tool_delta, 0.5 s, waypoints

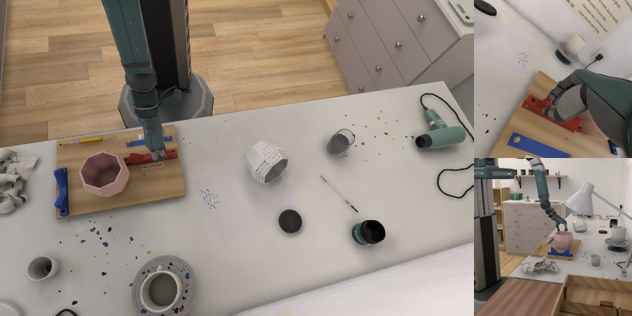R -141 816 361, 8 100 -2, 8 -3 -100, 13, tips 15 31 124, 20 60 125, 4 59 122. Base. Camera 891, 11 91 39, 99 -12 0

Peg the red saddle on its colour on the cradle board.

R500499517500500500487t503518494i500483493m500500500 B500500500
